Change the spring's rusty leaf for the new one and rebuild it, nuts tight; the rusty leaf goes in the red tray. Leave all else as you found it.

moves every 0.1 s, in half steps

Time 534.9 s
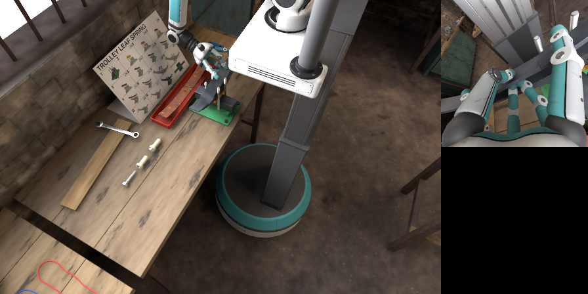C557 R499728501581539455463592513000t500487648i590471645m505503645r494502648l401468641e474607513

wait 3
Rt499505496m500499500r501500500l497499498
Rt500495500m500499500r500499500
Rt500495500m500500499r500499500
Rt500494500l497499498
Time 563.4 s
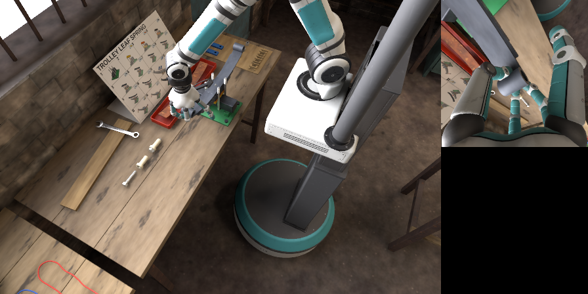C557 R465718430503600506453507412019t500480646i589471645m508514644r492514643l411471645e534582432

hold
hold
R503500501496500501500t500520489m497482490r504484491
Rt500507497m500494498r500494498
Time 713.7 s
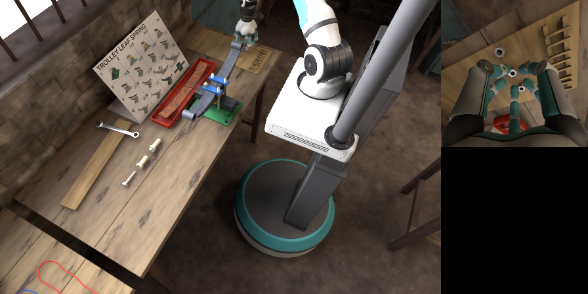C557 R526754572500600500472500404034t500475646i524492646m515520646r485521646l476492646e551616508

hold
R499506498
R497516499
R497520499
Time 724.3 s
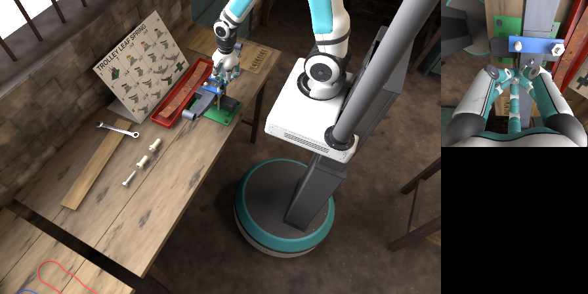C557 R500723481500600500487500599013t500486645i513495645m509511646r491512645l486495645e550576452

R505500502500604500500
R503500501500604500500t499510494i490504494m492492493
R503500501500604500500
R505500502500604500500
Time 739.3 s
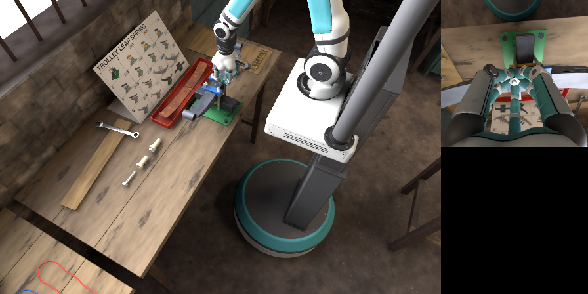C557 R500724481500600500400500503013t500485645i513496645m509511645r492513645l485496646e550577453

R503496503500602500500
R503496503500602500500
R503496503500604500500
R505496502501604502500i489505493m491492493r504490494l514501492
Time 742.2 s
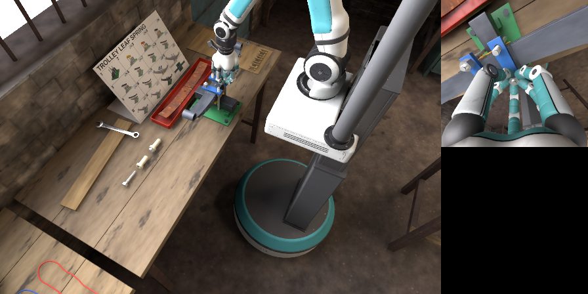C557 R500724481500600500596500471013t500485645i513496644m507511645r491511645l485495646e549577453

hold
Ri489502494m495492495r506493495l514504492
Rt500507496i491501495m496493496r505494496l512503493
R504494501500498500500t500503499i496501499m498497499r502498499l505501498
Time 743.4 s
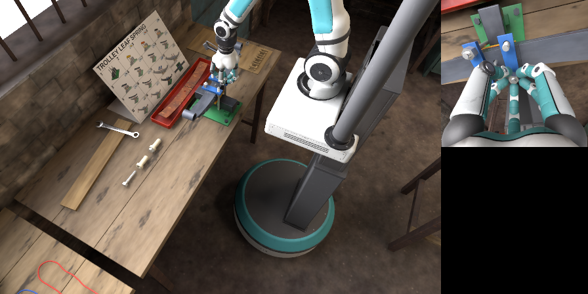C557 R500723481500600500600500505022t500479645i518495644m510515645r488515645l481494645e550576453

R502498499500396500500t500498501i503499502m503503501r499503501
R502498499500396500500t500498501i503499502m503503501l498500501
R503498501500396500500r499502501
R503498501500396500500t500499501i502499501r499502501l499500500
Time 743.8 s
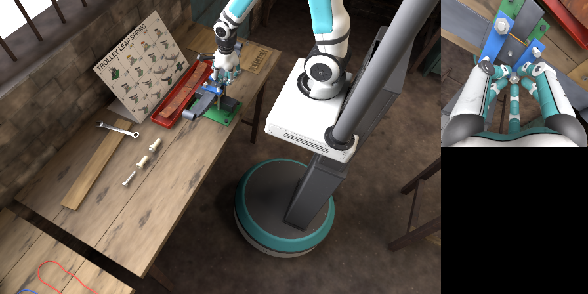C557 R500723481500600500566500575028t500477646i521494646m513518646r487517646l479493646e550576452

R503498501500398500500m501501501
R503498501498398501500
R503498501498396501500
R503500501500396500500
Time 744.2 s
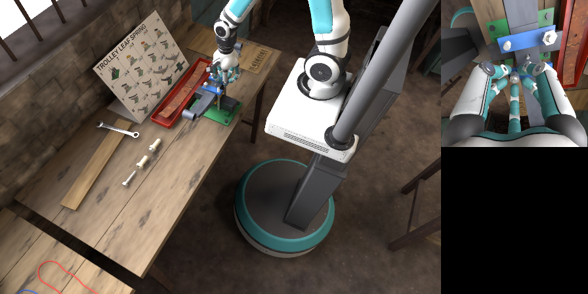C557 R500723481500600500494500600030t500477647i522493647m514519647r487519646l478493646e550576453

R502500499500398500500
R502498499500398500500
R503498501500396500500
R504498501500396500500
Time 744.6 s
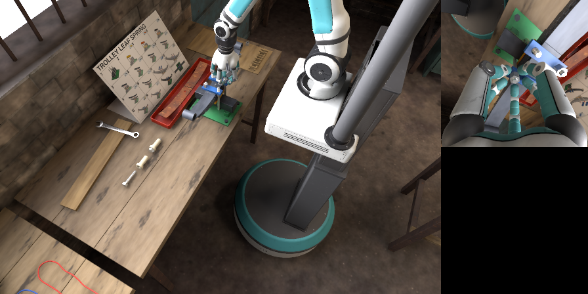C557 R500723481500600500425500566030t500477647i522493647m514519647r487519646l478493646e550576453

R504498499500398500500
R502498499500398500500
R503498501500396500500
R503500501500396500500
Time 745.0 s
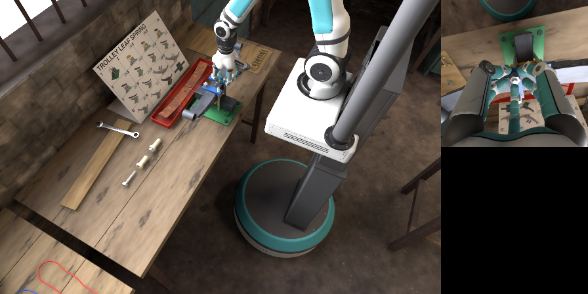C557 R500723481500600500400500493030t500477647i522493647m514519647r487519646l478493646e550576452

R503500501500396500500
R502498499500396500500
R502498499500398500500
R503498501500398500500
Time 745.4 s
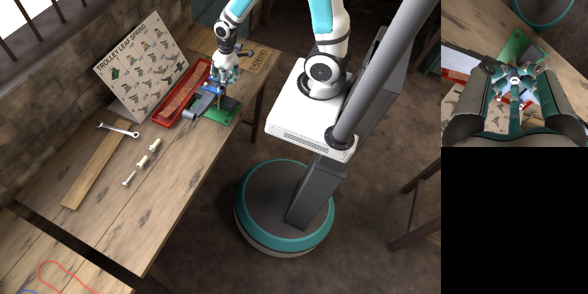C557 R500723481500600500435500424030t500477647i522493647m514519647r487519646l478493646e550576452

R503498501500396500500
R503498501500396500500
R502498499500398500500
R502498499500402500500
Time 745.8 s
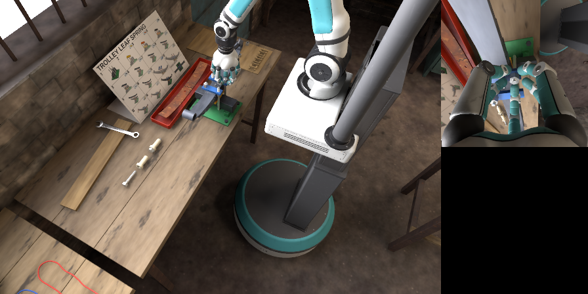C557 R500723481500600500508500400030t500477647i522493647m514519647r487519646l478493646e550576452

R503500501500412500500
R503500501500438500500
R503498501501472502500
R503498501501492502500
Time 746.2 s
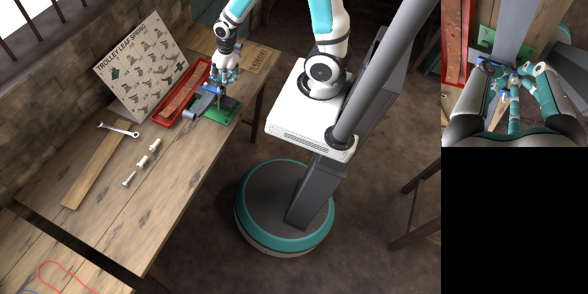C557 R500723481500600500552500415030t500477647i522493647m514519647r487519646l478493646e550576452

R504498501
hold
R502498499500502500500t500504500i497501500m498497500r502497500l503501500
Rt500505500i495501500m497495500r503496500l504501500
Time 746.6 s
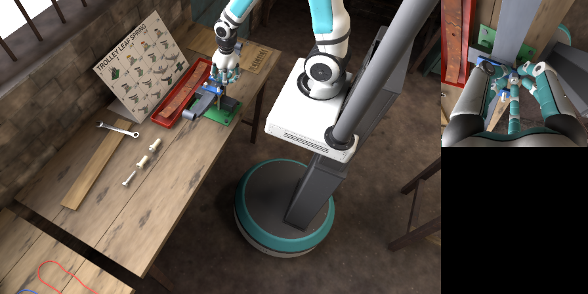C557 R500723481500600501552501415029t500477647i521493647m514518647r487518647l479493646e550576452

R503500501498504501500t500505500m497495500l504501500
Rt500505500i495502500m496495500r503496500l505501500
R503498501500504500500t500504500i496502500r502496500l505501500
Rt500503499i496501499m497497498r502497499l503501499
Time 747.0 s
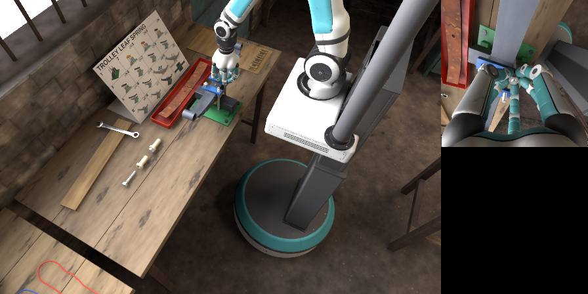C557 R500723481500600500550500413017t500484647i516495647m510513647r490514647l484494647e550576453

R502498499500502500500t500505497i492502496m495493495r505493496l507503496
R502498499500504500500t500508495i489503493m492490492r507490493l511504493
R503498501500526500500t500506496i492503495m494493495r505493495l508503495
R503498501500566500500t500506497i492503495m494493495r505493495
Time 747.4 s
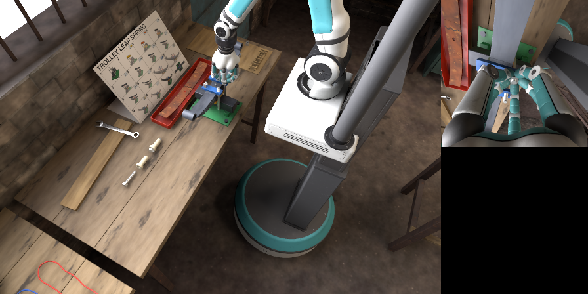C557 R500724481500600500542500409014t500485646i514495646m509512646r491513646l485495646e550576453

R503496501500594500500m494492495r505492495l508502495
R503496501500602500500t500507496i491504494m493491494r506491494l510502494
R503496501500604500500t500508496i489504494m493490493r507489493l511502494
R503496501501604502500t500509495i488505493m492488492r508488492l512503493
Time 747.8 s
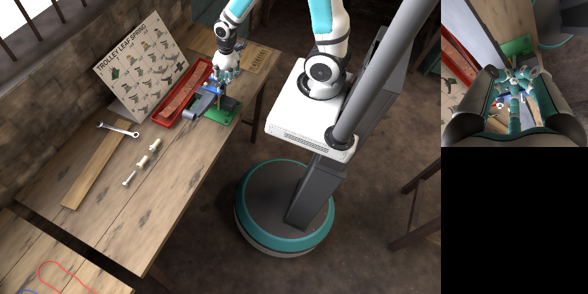C557 R500724481500600500469500405014t500485646i514496646m509512646r491513646l485495645e550577453

R503496501501602502500
R503496501500602500500r507488492
R503496501500604500500
R503496503500604500500
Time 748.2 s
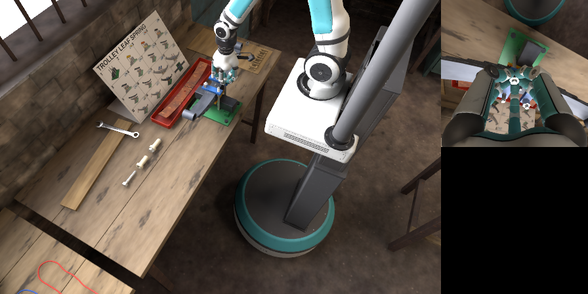C557 R500724481500600500411500455014t500485646i514496646m509512646r492513646l486496645e550576453

R503496503500602500500
R503496503500602500500
R503496503500604500500
R503496503500604500500
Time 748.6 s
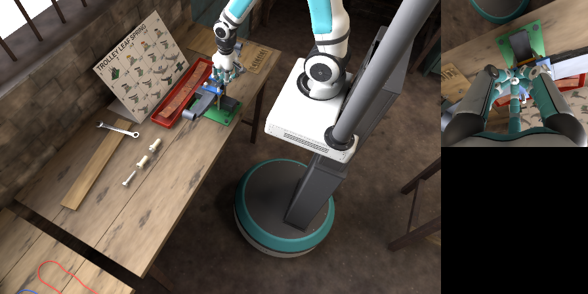C557 R500724481500600500405500532014t500485646i514496646m509512646r492512646l486496645e550577453

R503496503501604502500i487505492m491489492l511502494
R505494502501604502500
R505494502500602500500
R505496502500602500500
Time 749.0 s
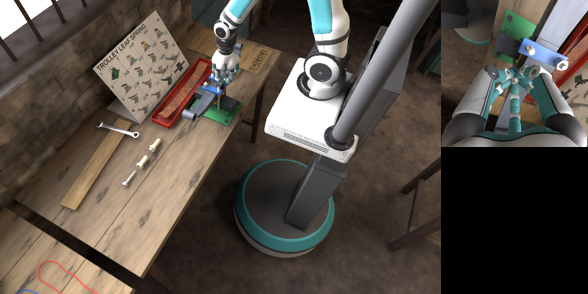C557 R500724481500600500455500589013t500485646i514495646m509512646r492512646l486495645e550577453

R505496502500604500500
R505494502500604500500
R505494502500604500500
R505494502500602500500i487506492r505489494l512501494
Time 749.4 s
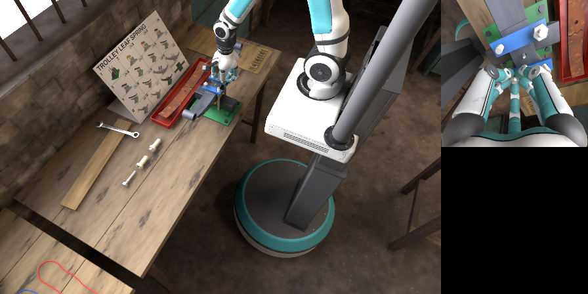C557 R500724481500600500532500595013t500485646i514495646m509511646r492512645l486496645e550577453

R505494502500602500500
R504496501500604500500
R504496501500604500500t500510494i487507491m491491493r504489493l512500493
R504494501500604500500t500509495i489506493m492493494r503490494l511499494
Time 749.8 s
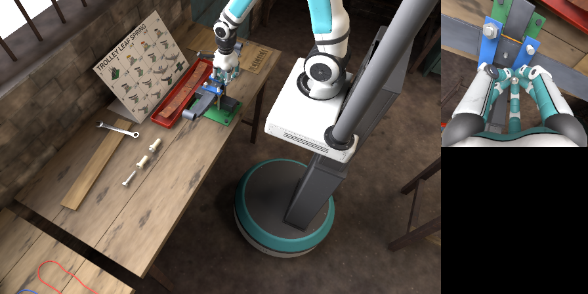C557 R500724481500600500590500544013t500484646i514495646m509510646r493512646l486495646e550577453

R504494501500602500500t500508496i492505495m493496496r501493496l508498496
R504496501500592500500i492504495
R503496501500576500500m494496497r500493497l509498496
R503496501500544500500l511497495
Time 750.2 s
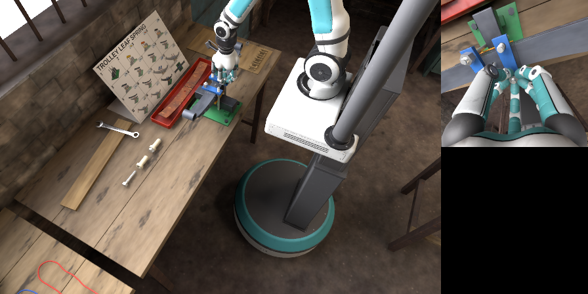C557 R500724481500600500597500478013t500484646i513496645m508510645r493512645l484496646e550576453

hold
Rt500509495i492504495m494496496r501491496l513497493
Rt500510494i490505494m493494495r502490494l515497492
Rt500511494i489505493m493493494r503488494l517497491
Rm493494495r503490494l515499492
Rt500505498i495502498m497497498r501495498l508499497
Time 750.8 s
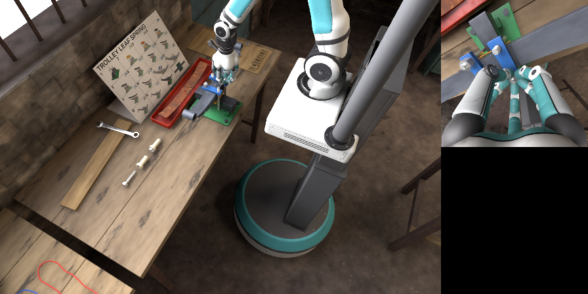C557 R500724481500600500596500472012t500485646i513496645m508510645r493512645l484496646e550577453

R502496499501498502500t500499500i501500500m500500501r500500501l500501500
Rm500501500r499501500l499500500
R503496501500498500500t500499500m500501500
Ri501500499m500501499r499500499l499499499
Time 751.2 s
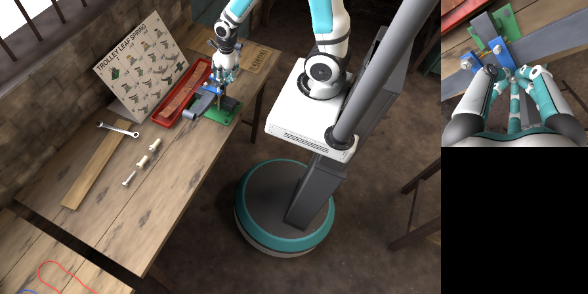C557 R500723481500600500596500474016t500483646i514496645m509512646r492514646l482496647e550576453

R502498499500496500500t500498499m501501499r499501499l499499499
R502500499500470500500t500495500i505498501m503505500r496504500l495498500
R503500501500430500500t500495500i506498501m504506500r495505500l495498500
R503498501500404500500i506498501m504505501r496504501l497498501
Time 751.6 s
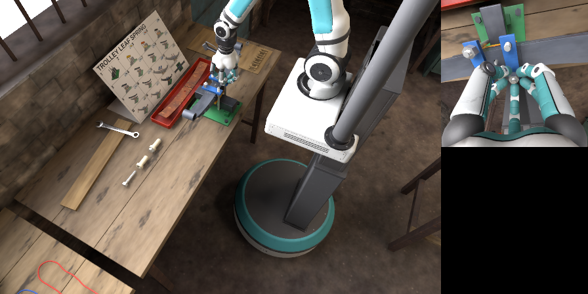C557 R500723481500600500600500509025t500478646i519494646m512516645r488517645l478494646e550576453

R504498499500398500500t500498500m503503501
R504498499500396500500i502499501m501502501r499501501
R503498501500396500500
R503498501500398500500
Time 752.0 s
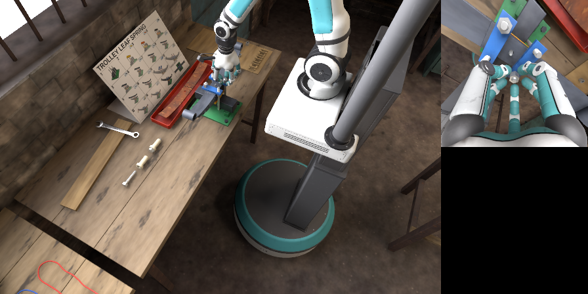C557 R500723481500600500563500577030t500477646i522493647m513518646r487519646l478493647e550576452

R503500501500398500500
R503500501500396500500
R503498501500396500500
R502498499500396500500
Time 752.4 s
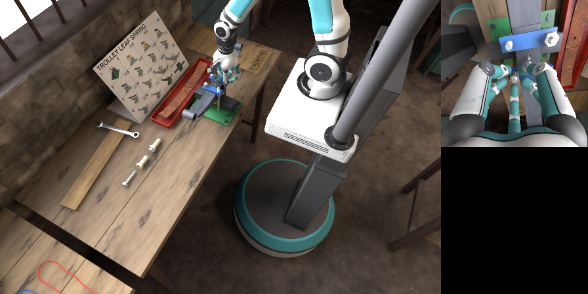C557 R500723481500600501490499599030t500477646i522493647m513518646r487519646l478493647e550576452

R502498499500398500500
R503498501500398500500
R503498501500396500500
R503498501500396500500
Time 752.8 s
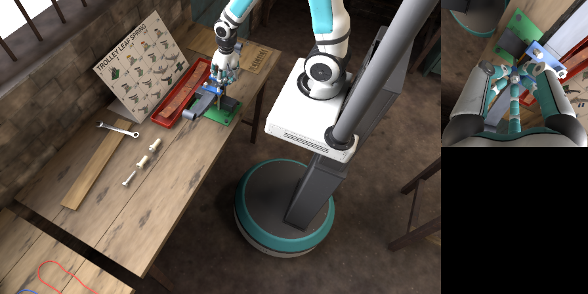C557 R500723481500600500422499563030t500477646i522493647m513518646r487519646l478493647e550576452

R503498501500398500500
R502500499500398500500
R502500499500396500500
R503498501500396500500
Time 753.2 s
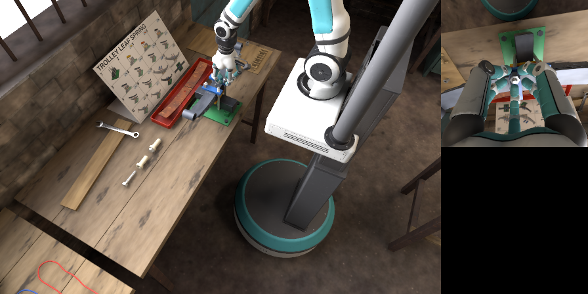C557 R500723481500600500401500489030t500477646i522493647m513518646r487519646l478493647e550576452

R503498501500396500500
R502498499500396500500
R504498499500398500500
R504498501502398499500
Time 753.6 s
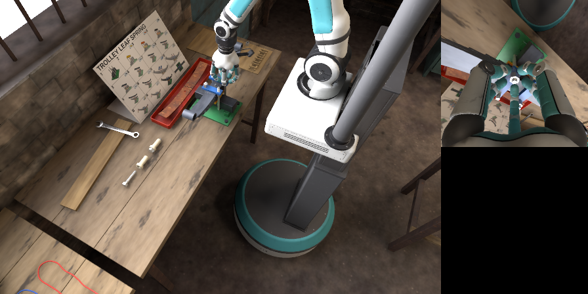C557 R500723481500600500438500422030t500477646i522493647m513518646r487519646l478493647e550576453

R503500501502396499500
R502500499500396500500
R503498501500398500500
R503498501500400500500
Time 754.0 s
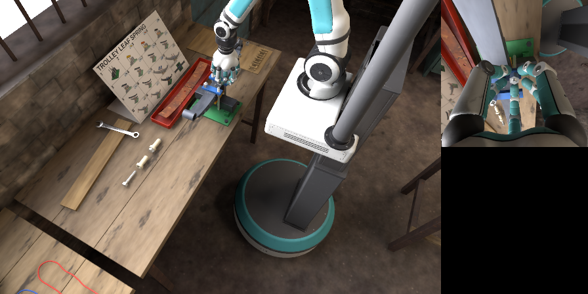C557 R500723481500600500511500401030t500477646i522493647m513518646r487519646l478493647e550576452

R503498501500408500500
R503498501500428500500
R503498501500462500500
R502498499500488500500
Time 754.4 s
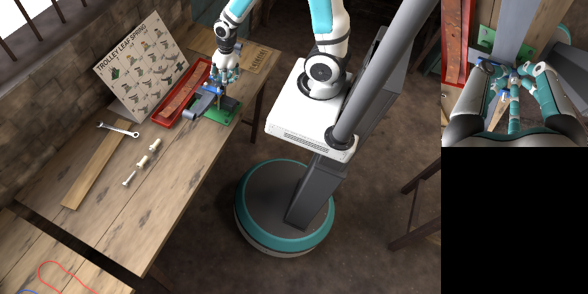C557 R500723481500600500552500415030t500477646i522493647m513518646r487519646l478493647e550576452

hold
hold
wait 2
R503502501
hold
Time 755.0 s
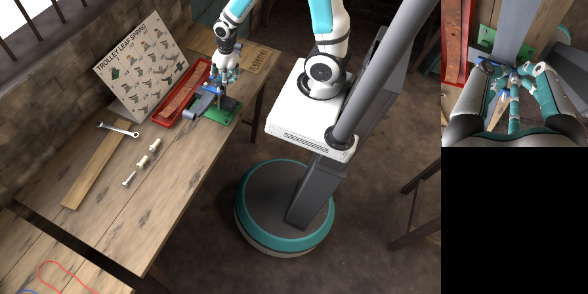C557 R500723481500600500552500415030t500477646i522493647m513518646r487519646l478493647e550576453

hold
hold
Rt500502500i497501500m499498500r501498500l503501500
R504500501500502500500t500504500i495502500m497496500r503496500l505501500
R504500501500504500500t500504500
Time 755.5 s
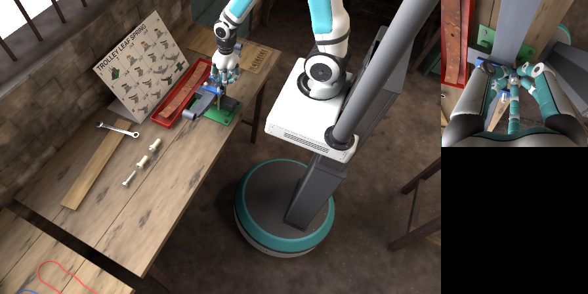C557 R500724481500600500551500414025t500479646i519494647m512516647r488517647l481494647e550577453

R502498499499504503500t500504500i495502500m497496500r503496500l505502500
R502498499499504503500t500504500i496501500m497496500r503496500l505502500
R503498501500504500500t500504500m498497500
Rt500503498i494502496m497495497r503495497l506502496
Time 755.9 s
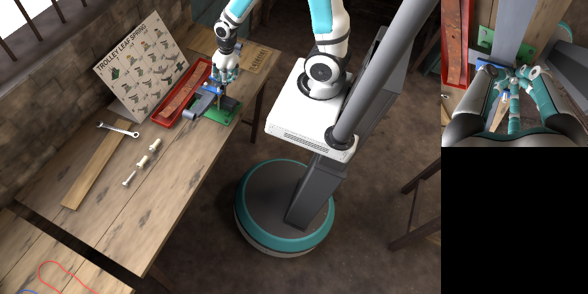C557 R500724481500600500549500413016t500484647i515495647m509513647r490513647l484495648e550576453

R503500501500502500500t500508495i487504492m493490492r507490492l514504491
Rt500509495i485505491m491488491r509488491l516504490
Rt500509495m491488491r509488491
R503496501t500511493i483505489m490486489r510486489l519505488
Rt500509495i485504491m491488491r509487491l517504490
R503496501500506500500
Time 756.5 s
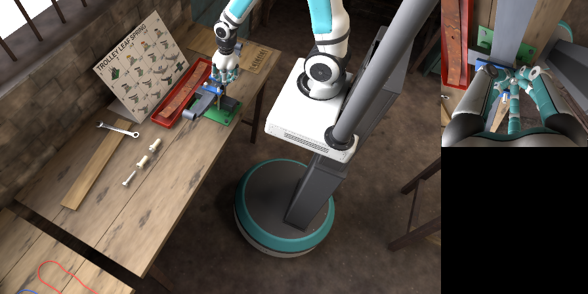C557 R500724481500600500548500412013t500485645i513497645m508511645r492512645l485496646e550577453

R503496501500532500500
R503496501500560500500
R503496501500574500500t500510494i485505490m490488490r508486490l518503489
R503496501500576500500t500511493i483507488m487487489r508483488l522502487
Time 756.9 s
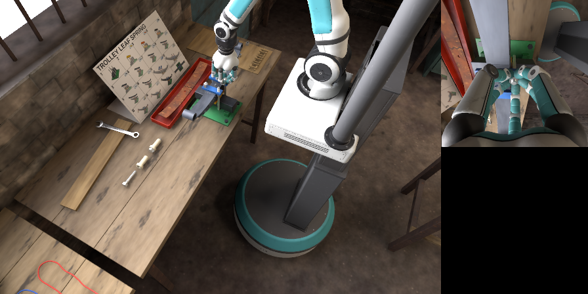C557 R500724481500600500512500401012t500486645i512494645m510509645r494513645l484499646e550577453

R503496501500576500500t500513493i482510487m484487487r508480487l525500485
R503496501500576500500t500513492i481511486m483487486r507479486l526499484
R503496503500576500500i481512486r506478486l526498484
R503496503500576500500m482488486l526497484
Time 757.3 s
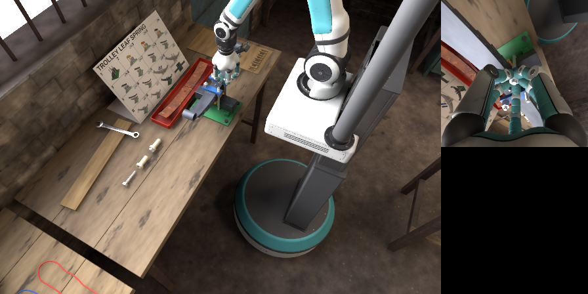C557 R500724481500600500456500410011t500486644i511494645m510508645r495513645l485499646e550577453

R503496503500576500500i482513486
R503496503500574500500
R503496503500556500500i482513486m481488486r505477486l526496484
R503496503500536500500
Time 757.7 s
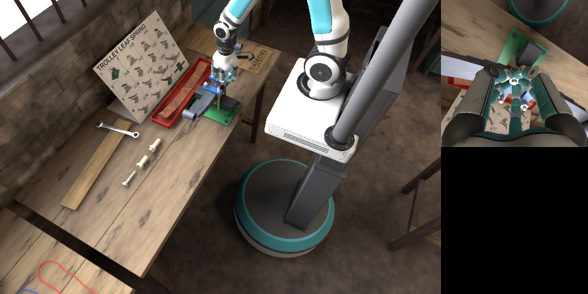C557 R500724481500600500418500443011t500486644i511494645m510509645r495513645l485498646e549577453

R503498501500496500500i482514486m480489486r504476485l527495483
hold
hold
hold
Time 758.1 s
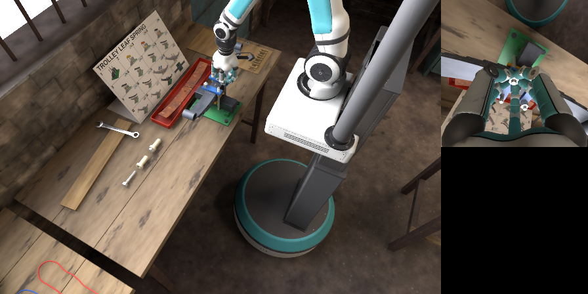C557 R500724480500600500418500442011t500486645i512496645m508510645r493512645l485496646e549577453

hold
Ri483511487m483489487l527499483
R503498501
Ri483508488
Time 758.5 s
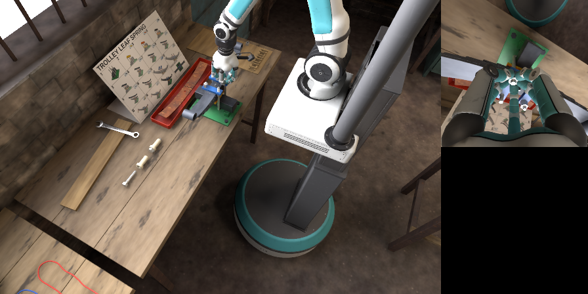C557 R500724480500600500418500442011t500485645i512500644m505511644r491511645l484494646e549577453

Ri483506488m486488488r508479485l527501482
hold
R503498501i484504489m488488489
hold
Ri484504489r510480485l528503482
hold
R503498501i484503490m489488490
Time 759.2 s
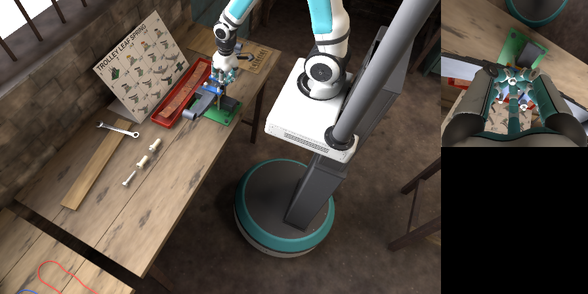C557 R500724480500600500419501442011t500485645i511499644m504510644r490510645l484494646e549577453

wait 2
Rt499515491i484502490m490488490l528504482
Rt499513492i486501491m491490492r509483488l524504485
R503498503t500505497i494501497m496496497r504493496l511502495
R504498505500498500500t500499500i500501500m500501500r499500500l500499500
Ri501500500l500499500
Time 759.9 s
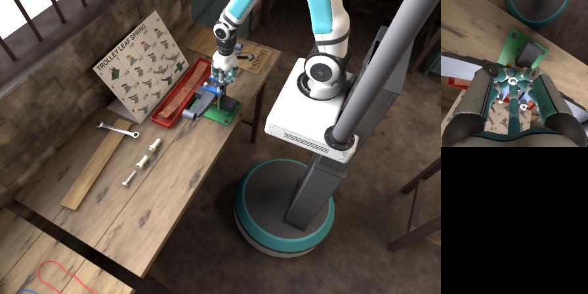C557 R500724480500600500419501441014t500484645i512499645m506512645r490512646l483495647e549577453

R502500506498498501500t500499500r499500500l499499500
R502500506498496501500i500499499m500500499r499500499
R503500503500494500500t500498500i501499499m500501499r499501499l498499500
Rt500494500i506496500m504505500r496505500l494497500
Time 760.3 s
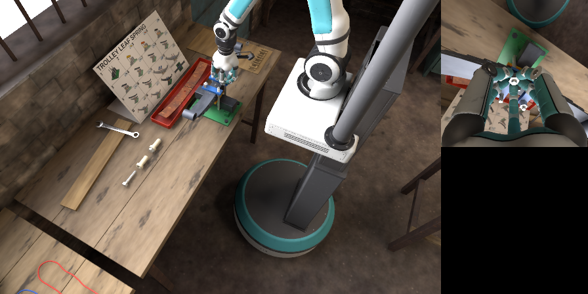C557 R500724481500600500421500439018t500482645i515499645m507514645r488513645l482494646e549577453

R503500501500498500500t500493501i509494501m507507501r496507501l493497500
Rt500495501i509494501m508507501r497506501l492497500
Ri505497501m505504501r499504501
R502498499t500499501i503498501l495499501
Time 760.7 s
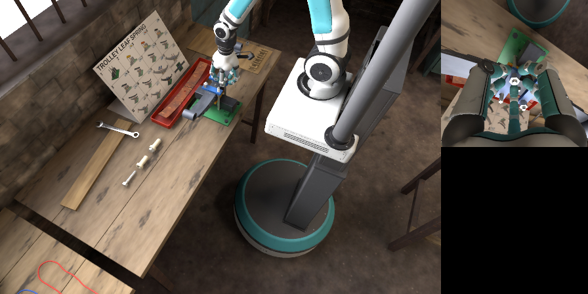C557 R500724481500600500421500438032t500476646i523493646m514520646r485519646l475491646e549577453

R502484499m501500501r500502501l499500501
R504464501l501501501
R505440502t500499500l502501500
R505420509l502501500
